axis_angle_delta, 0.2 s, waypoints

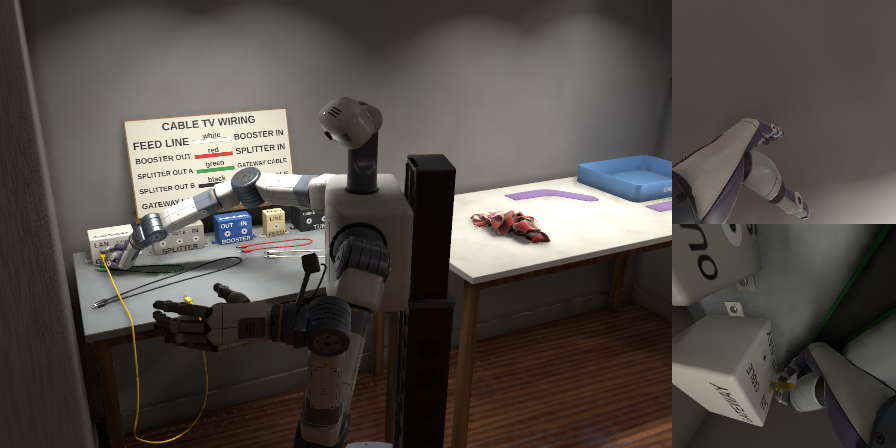R 817 -483 41, 95 -31 -5, -3 6 -100, 0, tips 11 38 125, 15 60 127, 7 45 63, -10 43 56, -22 42 51. L 370 502 385, 75 -66 1, -66 -75 -9, 96, tips 15 12 123, 21 -106 124, 4 -106 125, -13 -107 122, -28 -104 102. Base. Camera 197 1399 849, -6 -93 -36, -100 6 0

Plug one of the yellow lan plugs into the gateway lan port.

right position: 0.2 -0.6 0.2; rotation: -0.40 -0.03 -0.92 0.2; gripper: 0.1; thumb: 0.5 2.0 -0.7; index: 0.4 -2.1 -0.8; middle: 0.0 0.0 0.0; ring: 0.0 0.0 0.0; little: 0.0 0.0 0.0
left position: 0.0 -0.1 0.0
base: 0.0 0.0 0.0
